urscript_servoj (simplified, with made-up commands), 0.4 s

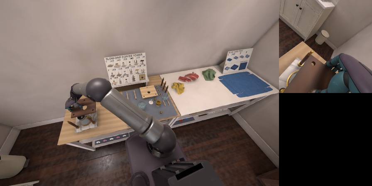R joints -42 62 -4 61 -132 -40 99, 514 508 228, 3 0 -100, 2 100 0, 64, tips 15 10 125, 20 91 128, 4 87 126, -13 88 122, -28 90 109. Torso joints 822. Base. Camera 13 133 919, 57 -19 -80, -32 -95 0
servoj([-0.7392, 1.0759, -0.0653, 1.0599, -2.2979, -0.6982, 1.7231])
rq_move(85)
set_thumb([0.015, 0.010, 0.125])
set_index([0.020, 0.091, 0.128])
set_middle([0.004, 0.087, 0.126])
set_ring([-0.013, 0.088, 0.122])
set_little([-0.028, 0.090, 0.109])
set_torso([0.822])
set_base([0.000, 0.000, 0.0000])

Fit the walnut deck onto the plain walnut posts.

servoj([-0.8487, 1.1992, -0.1038, 0.8526, -2.3529, -0.7102, 1.8936])
rq_move(125)
set_thumb([0.015, 0.032, 0.122])
set_index([0.021, 0.089, 0.128])
set_middle([0.004, 0.076, 0.124])
set_ring([-0.013, 0.086, 0.122])
set_base([0.000, 0.000, 0.0001])
